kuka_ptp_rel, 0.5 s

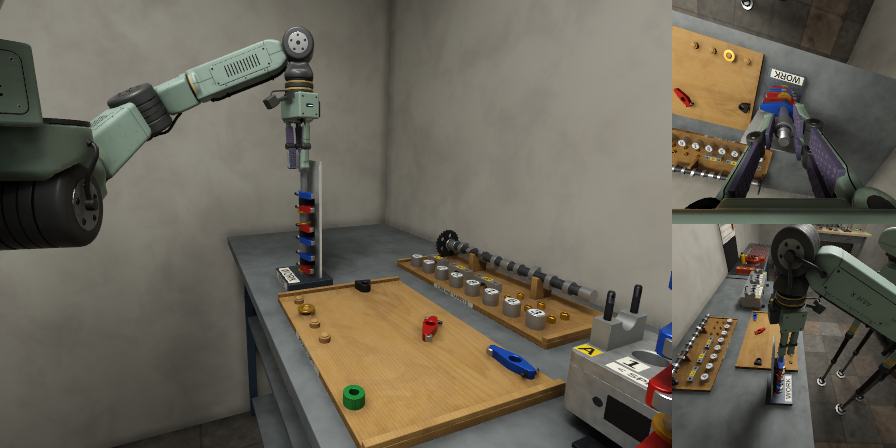R joints -52 112 68 87 67 111 148, 715 35 299, 0 0 -100, 20 98 0, 22. Torso joints 617. Base. Camera 138 -583 327, 73 65 -21, 66 -75 0

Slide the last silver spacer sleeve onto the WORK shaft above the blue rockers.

PTP_REL {A1 -1.33, A2 -3.58, A3 2.25, A4 5.02, A5 2.45, A6 -3.34, A7 -1.50}
GRIP(37.5)
